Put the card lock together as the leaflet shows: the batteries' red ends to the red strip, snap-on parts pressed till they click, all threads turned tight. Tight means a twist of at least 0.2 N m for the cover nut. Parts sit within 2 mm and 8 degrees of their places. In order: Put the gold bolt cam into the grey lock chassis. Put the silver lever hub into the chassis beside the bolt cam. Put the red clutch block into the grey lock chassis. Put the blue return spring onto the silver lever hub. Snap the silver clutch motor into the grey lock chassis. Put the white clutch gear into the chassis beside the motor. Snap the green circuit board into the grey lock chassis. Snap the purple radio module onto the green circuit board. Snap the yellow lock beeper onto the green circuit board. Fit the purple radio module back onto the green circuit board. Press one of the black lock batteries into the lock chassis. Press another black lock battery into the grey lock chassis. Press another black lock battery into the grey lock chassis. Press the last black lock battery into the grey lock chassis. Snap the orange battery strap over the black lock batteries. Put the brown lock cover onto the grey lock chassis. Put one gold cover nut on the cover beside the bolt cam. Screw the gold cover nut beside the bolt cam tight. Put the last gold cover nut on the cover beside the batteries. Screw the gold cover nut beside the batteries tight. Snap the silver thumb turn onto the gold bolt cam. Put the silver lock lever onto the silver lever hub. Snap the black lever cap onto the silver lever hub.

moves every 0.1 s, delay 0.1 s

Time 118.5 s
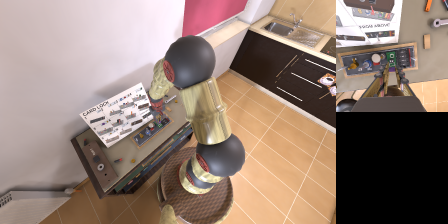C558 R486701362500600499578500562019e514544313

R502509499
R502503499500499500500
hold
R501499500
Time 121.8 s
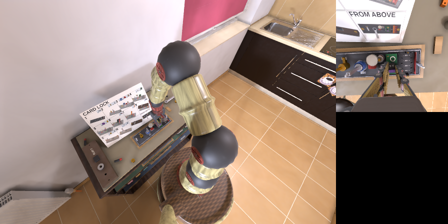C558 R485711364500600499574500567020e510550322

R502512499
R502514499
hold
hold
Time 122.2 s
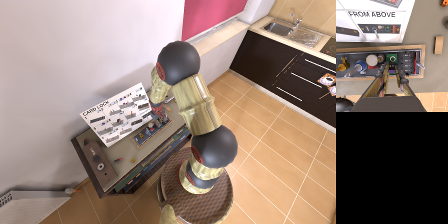C558 R485712364500600499574501567019e509550323

R501508499
R501503499
R501501499
R501499499
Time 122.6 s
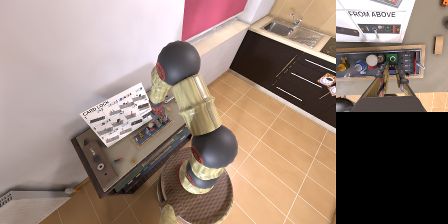C558 R485712363500600499574501567019e510550322

R501498499
R501497499
R501496499
hold
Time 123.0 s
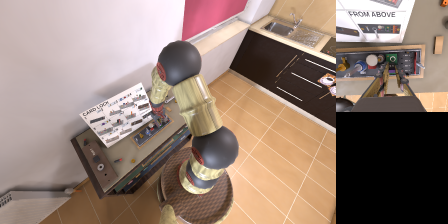C558 R486711362500600499574501567019e511550320

hold
R501496499501499500510
R501496499501499500506
hold
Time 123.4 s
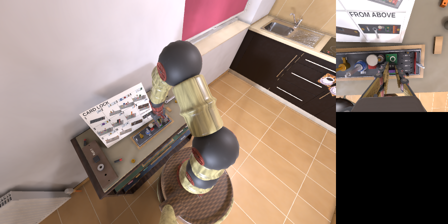C558 R486711362500600499574501567019e511549319

hold
hold
R501499500
hold
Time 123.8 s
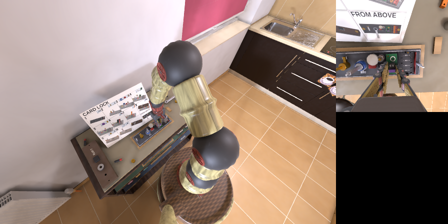C558 R486711362500600500574500568023e511549319

hold
R504494500
R509486502
R521482507
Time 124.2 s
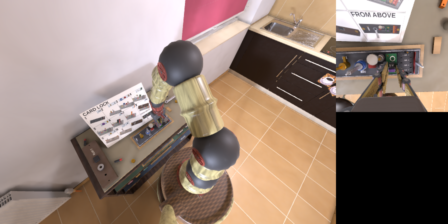C558 R487710362500600500573500568025e511549319

R538486512499501500500
R551494517
R555499521
R553500523
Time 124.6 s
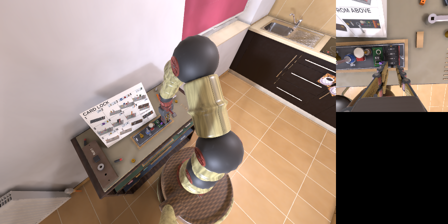C558 R501706369499600499574501567025e519546319

R552500524
R551500526
R550500528501500499500
R549500529
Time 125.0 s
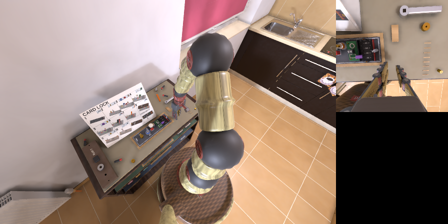C558 R521706379499600499574502567025e529547324

R549501530
R549501530
R548502530
R546502529
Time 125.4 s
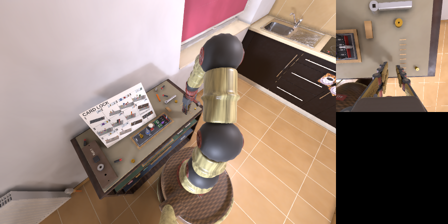C558 R540707391499600499574502567025e539551331

R542503527
R533505522
R522506515501499499500
R512505507
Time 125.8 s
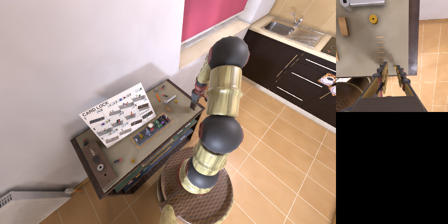C558 R554709400499600499574502567025e547556337

hold
R501499500
hold
hold
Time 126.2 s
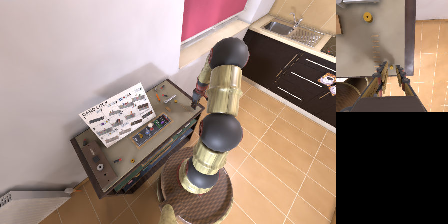C558 R558710403499600500574501568025e549558339

hold
hold
R498498499
hold
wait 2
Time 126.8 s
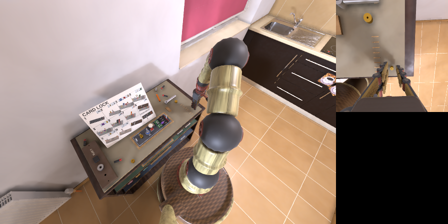C558 R557711403500600500574501568025e548558340

R500502498
R500505498
R499507498
R499506499
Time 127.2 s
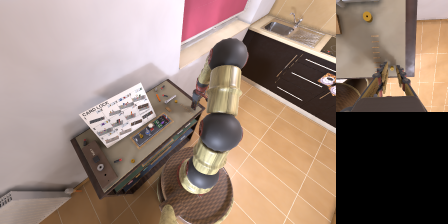C558 R557712403499600500574501568025e548559340

R499506499
R500504499
R500502498
hold
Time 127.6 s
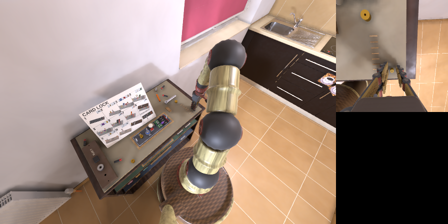C558 R557715403500600500574501568025e549560342

hold
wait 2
R500498499500501500475
hold
hold
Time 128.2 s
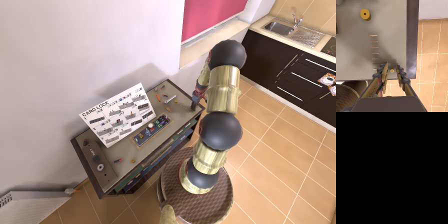C558 R557715403500600500574501567025e549561342

hold
hold
hold
hold
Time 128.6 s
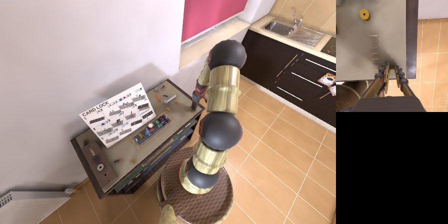C558 R557715403499600500574501567013e549561342

hold
hold
hold
hold
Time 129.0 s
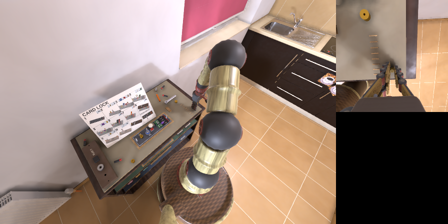C558 R557715403499600500574501567011e549561342

hold
R495490497501501500500
R488482494501503500500
R474478487500507500500
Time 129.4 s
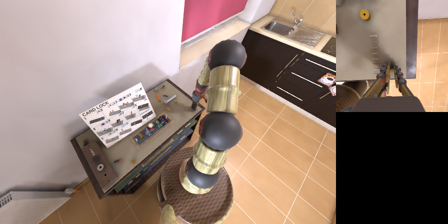C558 R557714402499600500574501567010e548560341

R462481481499511500500
R454485478499514500500
R452487477499514500500
R451488476499514501500
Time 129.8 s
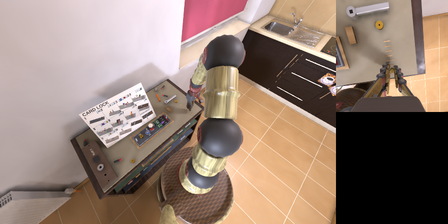C558 R543707396500600500583500556010e541553334

R452488476500514501500
R452488476500514501500
R451488476500513501500
R450489477500513501500
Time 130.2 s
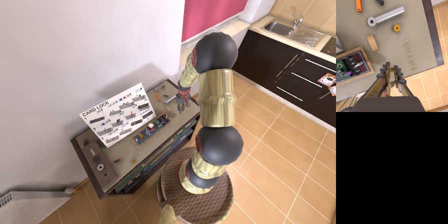C558 R525703387501600500592499539010e532548326

R450490478500514501500
R450491479499514501500
R450492480499513501500
R449495482499513501500
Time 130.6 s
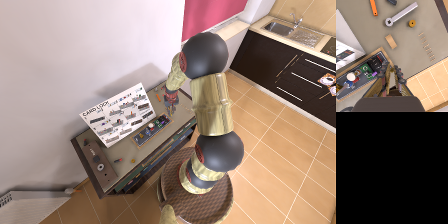C558 R505699378501600500598499521010e523545319

R450500483500514501500
R458511487500513501500
R469521491500511502500
R484523495500507502500
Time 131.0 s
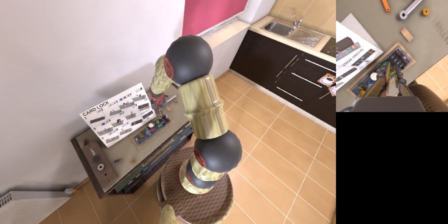C558 R486699372501600500600499502010e514545317

R495517499
R501509499500501501500
R501503500
hold
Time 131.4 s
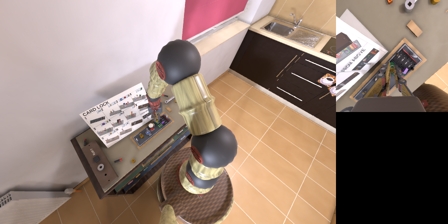C558 R482707370500600500600500496010e511549321

hold
hold
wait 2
R503499500
hold
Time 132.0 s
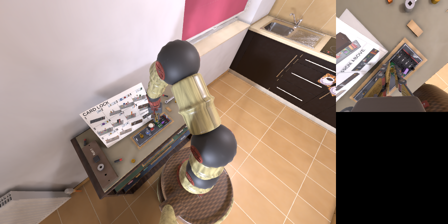C558 R481707370500600500600500496010e510550321

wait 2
R501499500
R501501500
R501504499
R501506499
